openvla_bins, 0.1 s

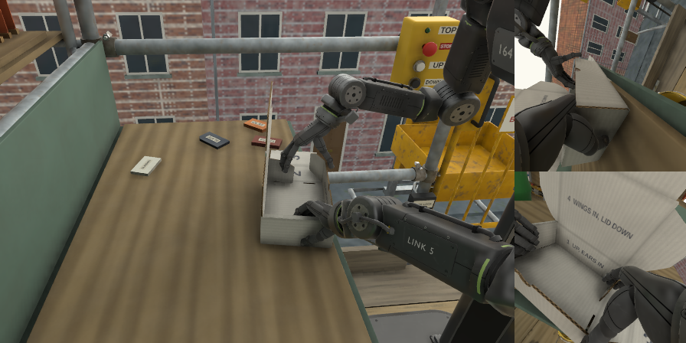R 123 -9 885, 7 94 33, -100 8 0, 81, tips 12 -17 100, 17 94 101, 4 97 102, -12 96 99, -24 93 82. L 98 134 738, -56 66 50, 1 61 -79, 6, tips 10 -30 103, 17 -48 104, 4 -50 105, -11 -51 102, -23 -52 92. Base. Camera 559, 1 -83 -56

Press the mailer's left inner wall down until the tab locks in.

128 128 128 128 128 128 255 128 133 129 128 125 129 128 126 128 128 128 128 128 128 128 128 126 128 128 128 128 24 128 129 128 128 127 128 128 127 128 128 127 128 128 127 128 128 128 128
